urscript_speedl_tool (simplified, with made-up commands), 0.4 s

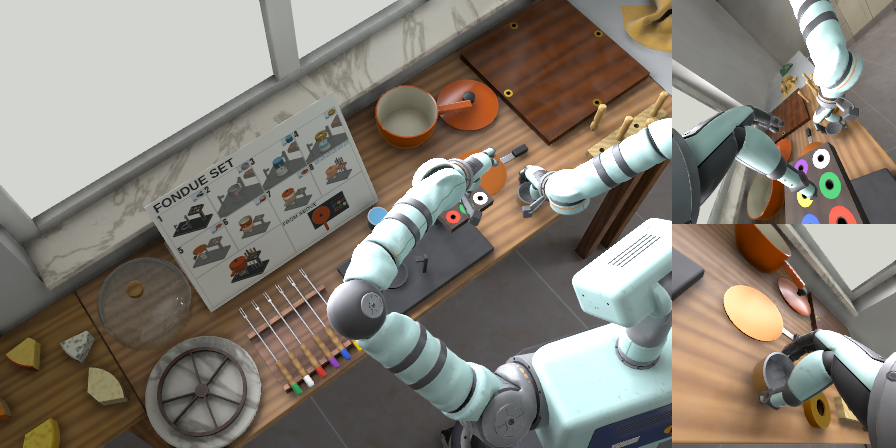R 363 1524 813, 0 100 0, -23 0 97, 50, tips 13 7 105, 18 69 105, 3 70 105. L 219 1315 732, 13 98 15, -63 20 -75, 81, tips 13 10 103, 18 -89 104, 3 -90 105. Base. Camera 1558, -4 90 44, 100 5 0

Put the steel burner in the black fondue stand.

right: speedl(in_tool([0.000, 0.001, -0.191, 0.00, 0.00, 0.00]), a=5)
right: rq_move(142)
right: set_thumb([0.000, 0.000, 0.000])
right: set_index([0.000, 0.000, 0.000])
right: set_middle([0.000, 0.000, 0.000])
left: speedl(in_tool([0.000, 0.000, 0.000, 0.00, 0.00, 0.00]), a=5)
left: rq_move(0)
left: set_thumb([0.000, 0.000, 0.000])
left: set_index([0.000, 0.000, 0.000])
left: set_middle([0.000, 0.000, 0.000])
set_base([0.000, 0.000, 0.000])
